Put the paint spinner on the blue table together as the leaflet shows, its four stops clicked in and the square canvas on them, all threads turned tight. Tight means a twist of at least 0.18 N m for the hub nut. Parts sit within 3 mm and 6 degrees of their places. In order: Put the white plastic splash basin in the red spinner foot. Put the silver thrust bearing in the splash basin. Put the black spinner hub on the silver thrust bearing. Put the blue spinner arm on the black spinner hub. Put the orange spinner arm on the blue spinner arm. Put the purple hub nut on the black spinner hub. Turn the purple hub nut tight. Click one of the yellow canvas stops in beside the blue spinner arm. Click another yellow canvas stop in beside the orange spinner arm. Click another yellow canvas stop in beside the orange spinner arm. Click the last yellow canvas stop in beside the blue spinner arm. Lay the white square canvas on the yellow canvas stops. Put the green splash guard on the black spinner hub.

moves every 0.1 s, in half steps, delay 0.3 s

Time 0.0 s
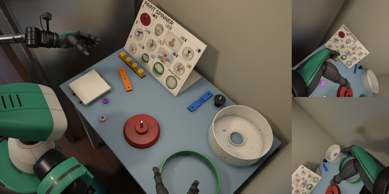C558 R524683296516542589594522473096t515488623i521606624m504606625r487607622l472604602e464734233 L448699431588535468480467408096t515512623i521394624m504394625r487393622l472396602e317692419

hold
R503498522498494498500
R509496555495484497500
R512496585493476497500
R509496600491472496500
R501496604491470496500
R493494604493472495500
R487494603492472493500
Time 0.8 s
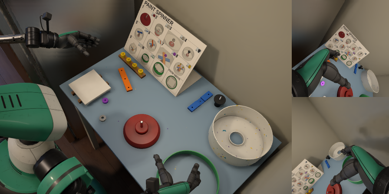C558 R526683312503546588597519487096t515488623i521606624m504606625r487607622l472604602e475731238 L448699431588535468480467408096t515512623i521394624m504394625r487393622l472396602e317692419

R480494602492472493500e601512604
R476494601494472493500e591512612
R468492601494474493500e569498604
R461494598492474493500e548490592
R454494595492474491500
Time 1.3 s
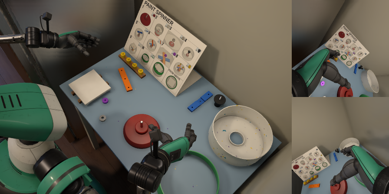C558 R521682340483553583598514512096t515488623i521606624m504606625r487607622l472604602e499731262 L448699431588535468480467408096t515512623i521394624m504394625r487393622l472396602e317692419

R450496592494474493500
R445498587494474493500
R440498584494474493500
R435498581494476491500
R430498578494476491500
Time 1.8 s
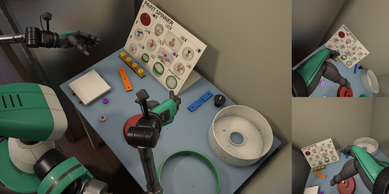C558 R508681365467561573593509535096t515488623i521606624m504606625r487607622l472604602e509727285 L448699431588535468480467408096t515512623i521394624m504394625r487393622l472396602e317692419

R428498574496476493500
R422500569496476493500
R419502564496476491500e492478559
R416502558496476491500e489478555
R413502555496476491500e485474556
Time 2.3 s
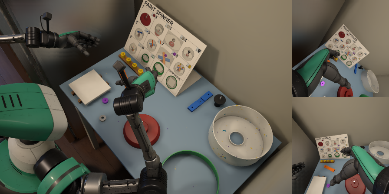C558 R488682385457567560584504554096t515488623i521606624m504606625r487607622l472604602e509722305 L448699431588535468480467408096t515512623i521394624m504394625r487393622l472396602e317692419

R418502546496480493500e485482554
R430504537497484495500e483482548
R446500525497486496500
R464502514499490496500
R483500506 L500498498
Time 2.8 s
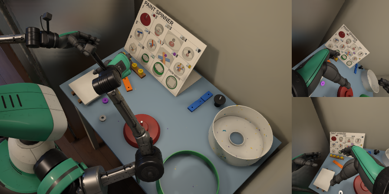C558 R467683399452573548572501570096t515488623i521606624m504606625r487607622l472604602e505716319 L448699431588535468480467408096t515512623i521394624m504394625r487393622l472396602e317692419

R494500501
hold
hold
R500498498 L500498500
R499490496e496494503 L498490498e497490496
R497476495e493484506 L497476496e494474493
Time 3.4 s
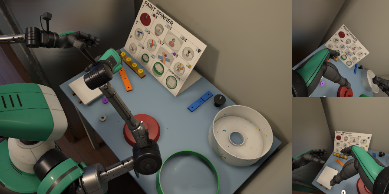C558 R461683401451574546568500573096t515488623i521606624m504606625r487607622l472604602e504715322 L448699431588535468480467408096t515512623i521394624m504394625r487393622l472396602e317692419

R495462495e488470502 L495462495502500498500e493454487
R495454497e487462499 L495454495e495442485
R497446496502500498500e485456499 L497446496e497438486
R500448498e485456499 L500448498e500440488
R500452500e485458497 L500452500e500442488
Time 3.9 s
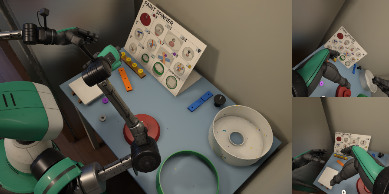C558 R461675400451574546568500573096t515488623i521606624m504606625r487607622l472604602e502709323 L447691430589534468479468408096t515512623i521394624m504394625r487393622l472396602e316684416

R500456502e487460495 L500456502e498444488
R500458500e489462494 L500458500e500446490
R500462500e490464492 L500462500e498448490
R500462500e491464494 L500462500e498448490
R500460502e489462494 L500460500e500448492
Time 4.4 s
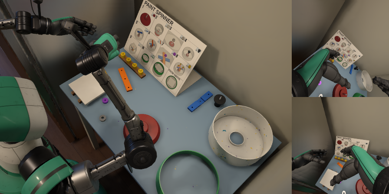C558 R460662400452574546568499573096t515488623i521606624m504606625r487607622l472604602e498697322 L447677430588534468479468408096t515512623i521394624m504394625r487393622l472396602e316668413

R502460502e489462494 L500460502e500448492
R502462500e489464494 L500462502e500450492
R500464500e491466496 L500464502e501452494
R500462502e489464498 L500460500e501452494
R502458502498500502500e487462499 L500458500e503450493
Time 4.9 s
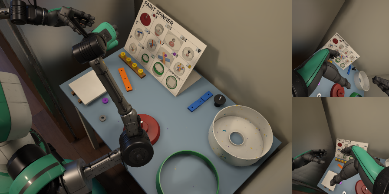C558 R461651400452574546568499573096t515488623i521606624m504606625r487607622l472604602e495687321 L447667430588534468479468408096t515512623i521394624m504394625r487393622l472396602e316654411

R502462502e490464500 L502462502e503450495
R503466504e489468498 L503468504500500502500e503452495
R503474504e493476497 L503476504e503454495
R502486502e495490503 L502486502e502472500
R502496502e497500505 L500496502498500500500
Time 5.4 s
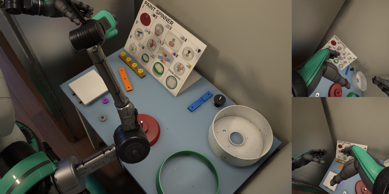C558 R461641400451574546568500573096t515488623i521606624m504606625r487607622l472604602e492677320 L448657431588535468480468408096t515512623i521394624m504394625r487393622l472396602e316641410

Re499504504 L500502502
hold
hold
hold
B500498499
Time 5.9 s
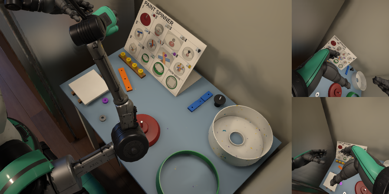C558 R462640401451574546568500573096t515488623i521606624m504606625r487607622l472604602e492677321 L448656431588535468480467408096t515512623i521394624m504394625r487393622l472396602e317638410

R498498498 B499489493
L502498498 B498476485
B498464479
B497458475
B497457475
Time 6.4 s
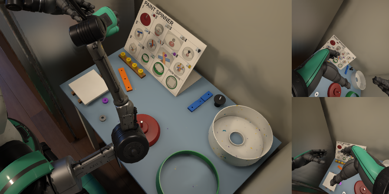C558 R465640397453575546570500572096t515488623i521606624m504606625r487607622l472604602e495676315 L452656428587534466477466409096t515512623i521394624m504394625r487393622l472396602e322638408

B497463478
B498474484
B499488492
hold
hold
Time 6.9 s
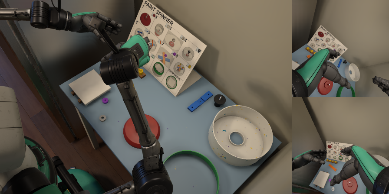C558 R487640371456574551576500566096t515488623i521606624m504606625r487607622l472604602e507676291 L477655403584536459470467410096t515512623i521394624m504394625r487393622l472396602e343638397

hold
hold
hold
hold
hold
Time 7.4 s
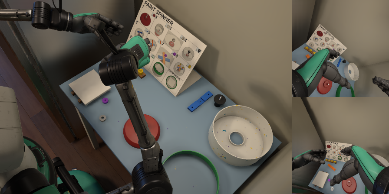C558 R486640373456574551576500565096t515488623i521606624m504606625r487607622l472604602e508676290 L476655404584535459470467411096t515512623i521394624m504394625r487393622l472396602e343638397

hold
hold
L478506523507500503500
L454514546513498503500
L439522560515498505500
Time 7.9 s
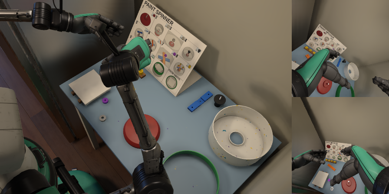C558 R486640373456574551576500565096t515488623i521606624m504606625r487607622l472604602e508676290 L476655404584535459470467411096t515512623i521394624m504394625r487393622l472396602e343638397

L434530565517498505500
L436538564518500507500
L439544560516500509500
L440552553516500509500
L442558547516500509500
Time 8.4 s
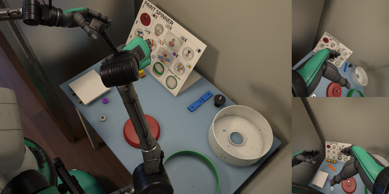C558 R486640372456574551576500565096t515488623i521606624m504606625r487607622l472604602e508676290 L461662420583544465472479406096t515512623i521394624m504394625r487393622l472396602e331652401

L451560539515500511500
L461558530512502510500
L466562523512502510500e524668526
L468574521513504512500
L465588519513504514500
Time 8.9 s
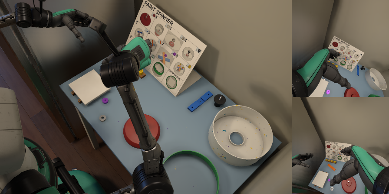C558 R486640372456574551576500565096t515488623i521606624m504606625r487607622l472604602e508676290 L446678432579555471473489404096t515512623i521394624m504394625r487393622l472396602e324684408

L473592506513506514500
L480594494513508516500
L492592481511510516500
L504584471509512514500
L512566467508512511500
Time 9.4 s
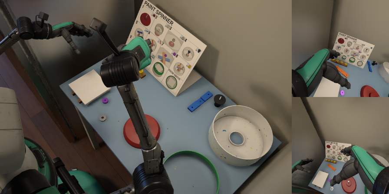C558 R486640372456574551576500565096t515488623i521606624m504606625r487607622l472604602e508676290 L439701434570566475468497405096t515512623i521394624m504394625r487393622l472396602e328716404

L512548469506510507500
L509530476503506505500
L505514485501504504500
L503504493
hold
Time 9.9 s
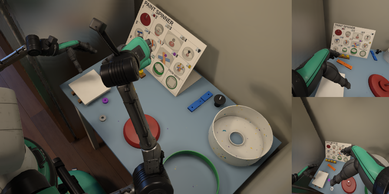C558 R486640372456574551576500565096t515488623i521606624m504606625r487607622l472604602e508676290 L441717427562574473460500409096t515512623i521394624m504394625r487393622l472396602e326722399

L500500500
hold
hold
Le517530492
Le536558486
Le548566484
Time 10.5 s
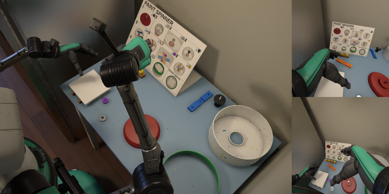C558 R486640372456574551576500565096t515488623i521606624m504606625r487607622l472604602e508676290 L441718426561574472459500409096t515512623i521394624m504394625r487393622l472396602e326721400

Le551562481
Le555558478
Le559554478
Le545540482
hold
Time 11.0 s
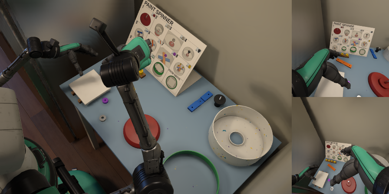C558 R486640372456574551576500565096t515488623i521606624m504606625r487607622l472604602e508676290 L441718426561574472459500409096t515512623i521394624m504394625r487393622l472396602e339737395

hold
hold
R523518495t500503501i500497501m500497500r500497500l500498501
R553540489t500508501i500492501m500491500r500491500l500494503
R574554485t500512501i500489501m500488500r500488500l500492504
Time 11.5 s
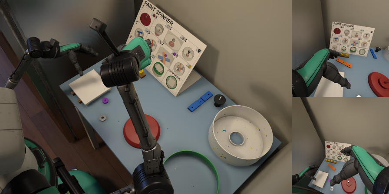C558 R486640372456574551576500565096t515488623i521606624m504606625r487607622l472604602e508676290 L441718426561574472459500409096t515512623i521394624m504394625r487393622l472396602e345742393

R582560483t500511500i500488500m500488500r500488500
R582562483t500511500i500489500m500488500r500488500l500495502
R581562485t500512500i500489500m500488500r500488500l501493503
R579562486t500513500i500489500m500488500r500488500l501488503
R581562485500502498500t500512500i500489500m500488500r500488500l500485502
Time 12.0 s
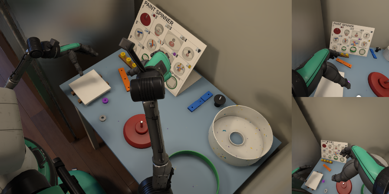C558 R505654369456574551576500565072t515503624i521590626m504590625r488590622l472595607e511689280 L441718426561574472459500409096t515512623i521394624m504394625r487393622l472396602e345742393

R581564485497504495500t500510500i500490500m500490500r500495500l500488500
R579566486496504493500t500506499i500496499m500498499r500495500l500493499
R577566486498506490500t500498500i500498500m500498500l500501500
R575568487498506488500t500502500i500498500m500498500r500497500l500498500
R573570487495508487500t501511498i500493499m500496499
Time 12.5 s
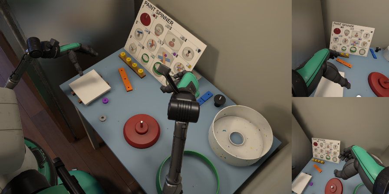C558 R527671365459576550577499564039t515520624i521574625m504574625r488576622l473577609e512700271 L441718426561574472459500409096t515512623i521394624m504394625r487393622l472396602e345742393

R571570487493508487500t500501500i500499500m500499500l500499500
R569570490493508485500t500505500i500497500m500498500l500499500
R571570489495510485500t499496501i500503501m500501501
R571572489495510485500
R571572489495510485500i500502500m500501500e496514482
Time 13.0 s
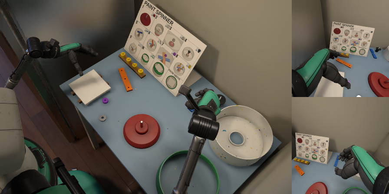C558 R547691361472583549580492560033t515523624i521571625m504572625r488573622l473576609e511706264 L441718426561574472459500409096t515512623i521394624m504394625r487393622l472396602e345742393

R571572487495510485500
R571570487495508485500
R571570489495508485500
R569572490494510483500
R557574490492512479500
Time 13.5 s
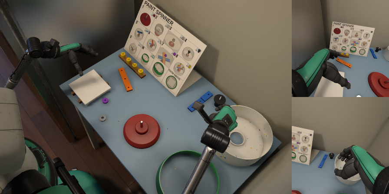C558 R567710358487588546583484554036t515522624i521572625m504572625r488573622l473575609e509711260 L441718426561574472459500409096t515512623i521394624m504394625r487393622l472396602e345742393

R539574490491514477500
R514570491490516473500
R492564493490516469500
R478558494490516469500
R474552495488516472500
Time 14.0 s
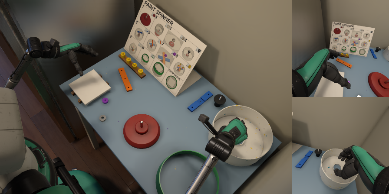C558 R581730355509592539584472546036t515522624i521572625m504572625r488573622l473575609e507717258 L441718426561574472459500409096t515512623i521394624m504394625r487393622l472396602e345742393

R479540496492512479500
R487526499495508487500
R496512499
R498504500498502498500
hold
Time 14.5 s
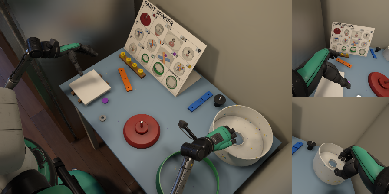C558 R577742353534589529581457539036t515522624i521572625m504572625r488573622l473575609e502725254 L441718426561574472459500409096t515512623i521394624m504394625r487393622l472396602e345742393

hold
hold
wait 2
R498520498
R498540498500498498500
R498548500e492510493
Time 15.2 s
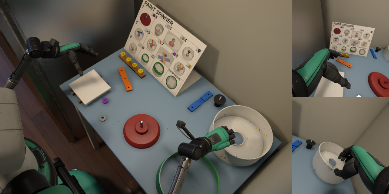C558 R576743353535590528581456539036t515522624i521572625m504572625r488573622l473575609e502725254 L441718426561574472459500409096t515512623i521394624m504394625r487393622l472396602e345742393

R498544500
R498534498
R498526500
R498520500500498500500
R498514500
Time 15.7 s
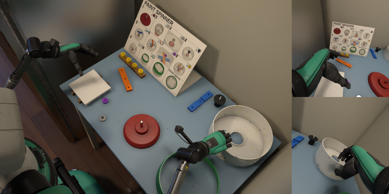C558 R576754353535589528580456540036t515522624i521572625m504572625r488573622l473575609e500728253 L441718426561574472459500409096t515512623i521394624m504394625r487393622l472396602e345742393

R500508500
R500502500
hold
hold
hold
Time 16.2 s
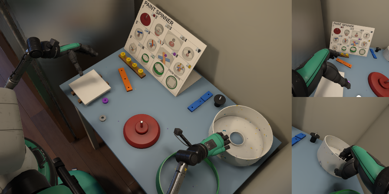C558 R576757353535589528580456541036t515522624i521572625m504572625r488573622l473575609e500729253 L441718426561574472459500409096t515512623i521394624m504394625r487393622l472396602e345742393

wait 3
R502498498t500505500i500495500m500495500r500495500l500495500
hold
Ri500495500m500495500r500495500l500495500
Rt500504500i500495500m500495500r500495500l500495500
Rt500504500i500495500m500495500r500495500l500495500
Rt500504500i500495500m500495500r500495500l500495500
Rt500504500i500495500m500495500r500495500l500495500
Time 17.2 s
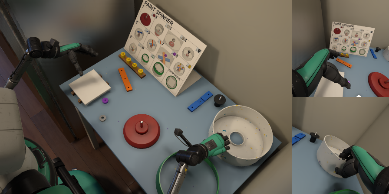C558 R576757353535589528580456541024t515527624i521566625m504566625r488567622l472569609e500729253 L441718426561574472459500409096t515512623i521394624m504394625r487393622l472396602e345742393

Rt500504500i500495500m500495500r500495500l500495500
R498500500t500504500i500495500m500495500r500495500l500501500
Rt500504500i500495500m500495500r500494500l500502500
Rt500504500i500494500m500495500r500494500
Rt500504500i500494500m500495500r500494500
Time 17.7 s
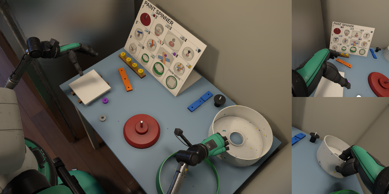C558 R576757353535589528580456541010t515533624i521558626m504558625r488559622l472563609e500729253 L441718426561574472459500409096t515512623i521394624m504394625r487393622l472396602e345742393

Rt500504500i500499499m500495500
Rt500506498i500494498m500499499r500495499l500499500
Rt502519493i499488495m500497498r500497498
Rt504530486i498483493m500494496r501494497l500498500
R500494500t504533483i498481491m501493496l501498499
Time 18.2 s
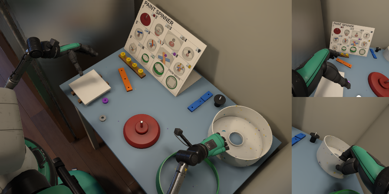C558 R576757353535589528580456541001t515537625i521554626m504551625r487552622l472565609e500729253 L441718426561574472459500409096t515512623i521394624m504394625r487393622l472396602e345742393

R502484500i500481491m501493496l501498499
R502470500
R500456500
R498452498m500494497
R498460498501500496500
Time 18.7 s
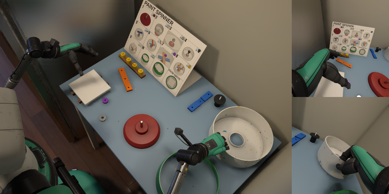C558 R576755353534590528581457541000t516539624i521552625m505550624r488551621l473562608e500728253 L441718426561574472459500409096t515512623i521394624m504394625r487393622l472396602e345742393

R500474498
R500488500
hold
R498498500
hold
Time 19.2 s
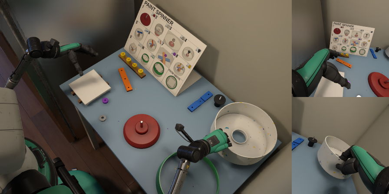C558 R576747353535590528580456541000t517539624i521552625m504550624r488551622l473562608e502726253 L441718426561574472459500409096t515512623i521394624m504394625r487393622l472396602e345742393

hold
R498496500501500496500
Rt501532484e489516508
Re479534519
Re474542524
Re471544528
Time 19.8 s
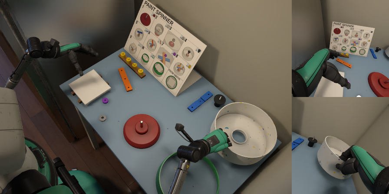C558 R576747353535589528580456541000t517539624i521552625m504550624r488551622l473562608e501727254 L441718426561574472459500409096t515512623i521394624m504394625r487393622l472396602e345742393

Re470542533
R500496498e475534528
Re478528523
hold
hold
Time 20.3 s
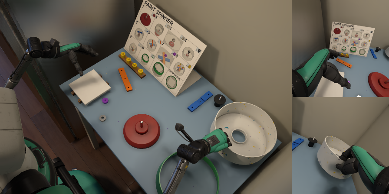C558 R576747353535589528580456541000t516539624i521552625m504550624r488551622l473562608e494737260 L441718426561574472459500409096t515512623i521394624m504394625r487393622l472396602e345742393

hold
R473476506
R446452513
R426436519502498498500
R419430521
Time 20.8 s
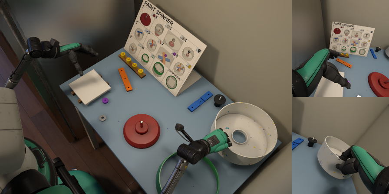C558 R575747353535589528580456541000t516539624i521552625m504550624r488551622l473562608e493738261 L441718426561574472459500409096t515512623i521394624m504394625r487393622l472396602e345742393

R415428522502498498500
R415426522502496498500
R414428520500494498500
R411430514500490498500t500532484r501495498
R409432507500482498500
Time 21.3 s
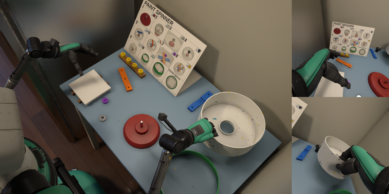C558 R555730358535589529579455541000t516539624i521552625m504550624r488551621l473562608e492739264 L441718426561574472459500409096t515512623i521394624m504394625r487393622l472396602e345742393

R407438497500474498500e512488498
R412448488502466498500
R419458482502462498500
R426466477500460498500
R434470475500460498500
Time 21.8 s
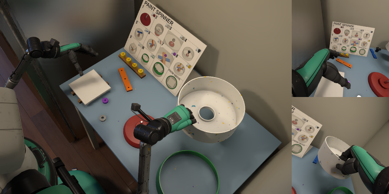C558 R531713360530589534572455553000t516539624i521552625m504550624r488550622l473562608e494737266 L441718426561574472459500409096t515512623i521394624m504394625r487393622l472396602e345742393

R437474474502460498500
R439478474502462498500
R441484473500462500500
R443494473500460500500
R443510473502460500500
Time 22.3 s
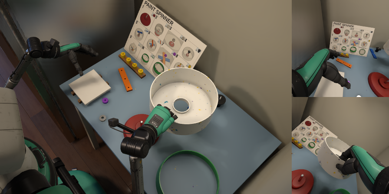C558 R513705354517589543548455575000t516539624i521552625m504550624r488551622l473562608e494737259 L441718426561574472459500409096t515512623i521394624m504394625r487393622l472396602e345742393

R445528473502462500500e462530465
R456556474502466500500
R466584476502472500500
R479600480502480500500
R489602484502486500500
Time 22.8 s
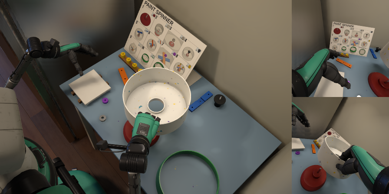C558 R498709347501589545520455587000t516539624i521552625m504550624r488551622l473562608e487742249 L441718426561574472459500409096t515512623i521394624m504394625r487393622l472396602e345742393

R494590489502490500500
R494574491502494502500e441516469
R496550493504496499500e458510482
R497530495e473504489
R500512498502498500500t499532483i498482492r501494497e487502497
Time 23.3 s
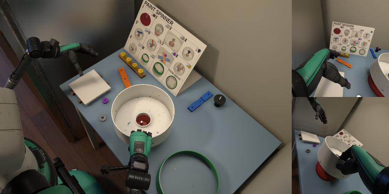C558 R493734343494589545506456589000t516539624i521552625m504550624r488551622l473562608e468749236 L441718426561574472459500409096t515512623i521394624m504394625r487393622l472396602e345742393

R500502500
hold
hold
hold
R498496498504500499500i499480491r501495498
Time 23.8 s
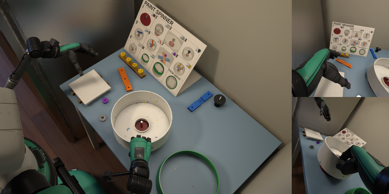C558 R493741342493589545505456589000t516539624i520553625m504550624r488550622l473562608e464750234 L441718426561574472459500409096t515512623i521394624m504394625r487393622l472396602e344742393

hold
hold
hold
R497502505504502501500
R493508508505502503500
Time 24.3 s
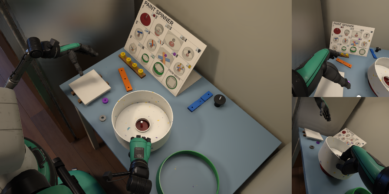C558 R493741342493589545505455589000t516539624i520553626m504550624r488550622l473562608e464750234 L441718426561574472459500409096t515512623i521394624m504394625r487393622l472396602e345742393

R493510506
R496510501
R500510500502500500500
R500510500
R500510500
